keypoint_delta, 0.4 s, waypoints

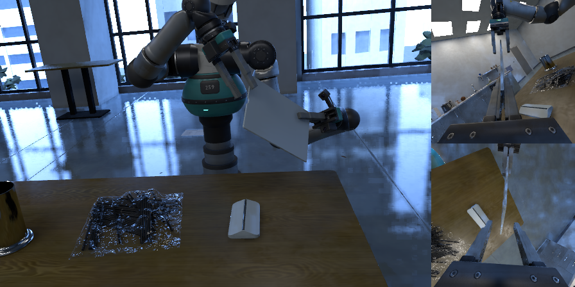R 54 180 930, 43 87 -22, 64 -47 -61, 48. L 201 284 1005, -77 -26 -59, -63 47 62, 4. Camera 514, -3 32 95, 100 9 0

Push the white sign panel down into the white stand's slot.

R519542491500500500500500500 L500500500503497497497501503
